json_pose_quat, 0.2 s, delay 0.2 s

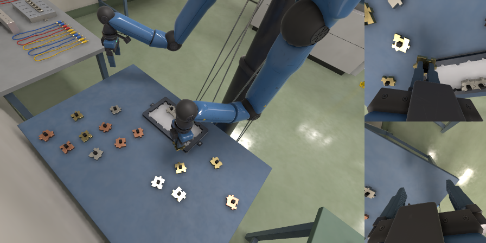R 512 -370 127, -1 0 -100, -44 -90 0, 94. L 374 203 90, 0 1 -100, 5 -100 -1, 13. Base. Camera 594 519 791, -32 -48 -81, -91 40 12
{"right": {"position": [0.512, -0.370, 0.127], "rotation": [0.001, -0.974, 0.225, 0.003], "gripper": 0.094}, "left": {"position": [0.374, 0.203, 0.090], "rotation": [0.005, -1.000, -0.027, -0.001], "gripper": 0.013}, "base": [0.000, 0.000, 0.000]}

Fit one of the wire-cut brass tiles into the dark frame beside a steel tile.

{"left": {"position": [0.311, 0.130, 0.084], "rotation": [-0.001, -0.980, -0.199, 0.001], "gripper": 0.000}}
